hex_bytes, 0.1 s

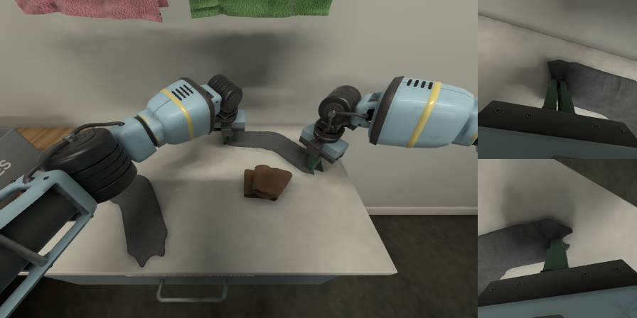R 224 427 358, 0 100 0, 60 0 -80, 0. L -38 425 487, -1 95 30, 100 0 3, 5. Base. Head 0 48. Camera 1221, 0 74 67, 100 0 0

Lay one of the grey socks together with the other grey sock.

800800800800800800FFF8048007F4800800800F04800800800800800
